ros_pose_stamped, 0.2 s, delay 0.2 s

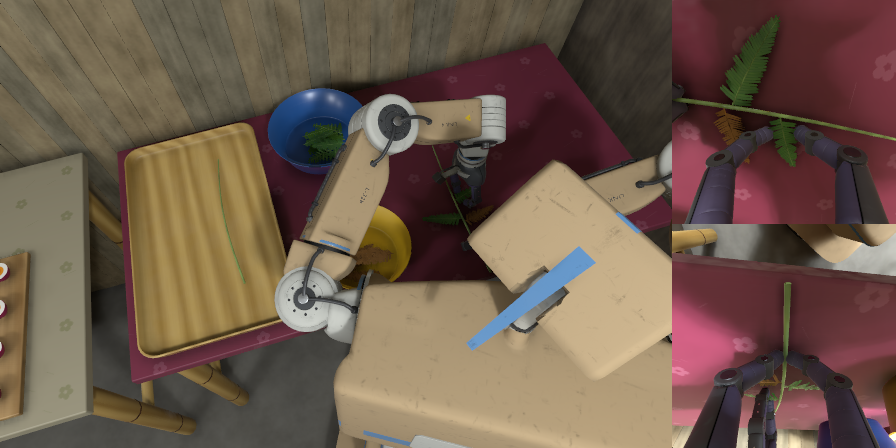R 339 7 18, 35 23 -91, -54 84 0, 0, tips 0 -7 146, 0 9 146. L 452 50 21, 2 -5 -100, 76 65 -2, 21, tips 0 19 146, 0 -19 147. Base. Camera -167 151 949, 46 16 -88, 23 -97 -6
right_pose: {position: {x: 0.3394, y: 0.0069, z: 0.0175}, orientation: {x: -0.274, y: 0.938, z: 0.062, w: 0.205}}
right_gripper: {position: 0.0001}
right_thumb: {thumb_x: 0.0000, thumb_y: -0.0074, thumb_z: 0.1455}
right_index: {index_x: 0.0000, index_y: 0.0093, index_z: 0.1460}
left_pose: {position: {x: 0.4524, y: 0.0497, z: 0.0212}, orientation: {x: 0.417, y: 0.909, z: -0.020, w: 0.018}}
left_gripper: {position: 0.0214}
left_thumb: {thumb_x: 0.0000, thumb_y: 0.0189, thumb_z: 0.1457}
left_index: {index_x: 0.0000, index_y: -0.0191, index_z: 0.1468}
base: {forward: 0.0000, left: 0.0000, turn_left: 0.000}

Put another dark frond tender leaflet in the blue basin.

right_pose: {position: {x: 0.3391, y: 0.0066, z: 0.0173}, orientation: {x: -0.274, y: 0.938, z: 0.061, w: 0.204}}
right_gripper: {position: 0.0000}
right_thumb: {thumb_x: 0.0000, thumb_y: 0.0001, thumb_z: 0.1421}
right_index: {index_x: 0.0000, index_y: -0.0037, index_z: 0.1400}
left_pose: {position: {x: 0.4618, y: 0.0543, z: 0.0267}, orientation: {x: 0.417, y: 0.909, z: -0.020, w: 0.019}}
left_gripper: {position: 0.0058}
left_thumb: {thumb_x: 0.0000, thumb_y: 0.0120, thumb_z: 0.1440}
left_index: {index_x: 0.0000, index_y: -0.0069, index_z: 0.1426}
base: {forward: -0.0002, left: 0.0001, turn_left: 0.000}
